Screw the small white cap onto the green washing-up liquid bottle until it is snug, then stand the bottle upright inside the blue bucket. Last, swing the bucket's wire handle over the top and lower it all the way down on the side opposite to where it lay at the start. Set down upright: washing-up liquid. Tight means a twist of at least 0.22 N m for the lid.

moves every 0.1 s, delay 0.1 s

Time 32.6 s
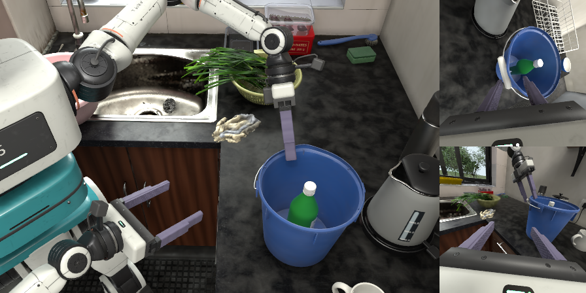C546 R479676378569526567569500428104e384656274 L542671405516583447487448415058e468599480

L501486497
L500477498
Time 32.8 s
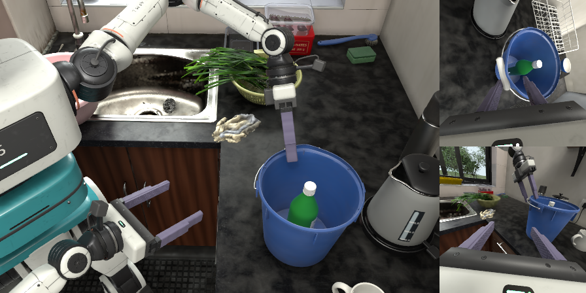C546 R479676378569526567569500428104e384656274 L542669405516583447487449415058e469599480

L499472497
L499471495
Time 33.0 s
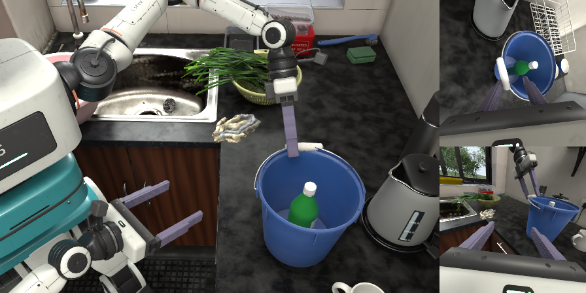C546 R479676378569526567569500428104e384656274 L542663404516583447487449415058e468598480

L499471490e501495498
L499471486500500500468
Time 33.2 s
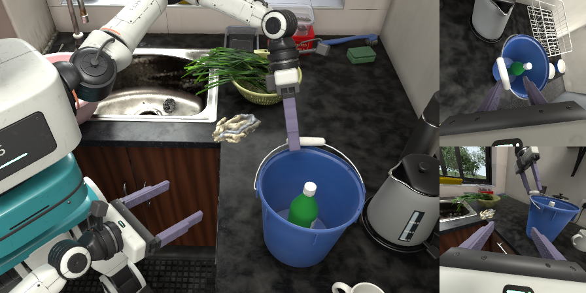C546 R479676378569526567569500428104e384656274 L542656402517583447487449415058e468597480

L499471481
L500474477501499500500
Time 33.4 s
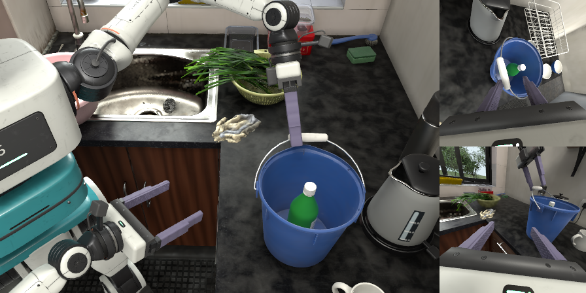C546 R479676378569526567569500428104e384656274 L542651400517584448487449415058e469597479

L500479472505499500500
L500484471508499500500
